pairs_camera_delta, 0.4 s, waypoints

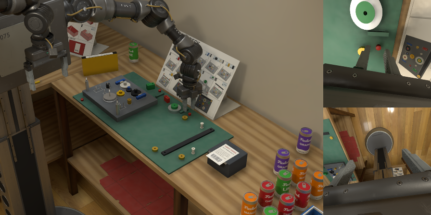R -358 -90 1534, 0 82 57, -72 40 -57, 110. L 127 0 2248, -1 82 57, 87 -28 41, 32. Base. Camera 1335, 0 -82 -57

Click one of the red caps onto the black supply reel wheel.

R: position x=-1 y=+0 z=+0 | L: position x=+5 y=+12 z=+7 rotation rx=+0.5 ry=+0.4 rz=-0.2 | base forward=+0 left=+0 turn_left=+0.0
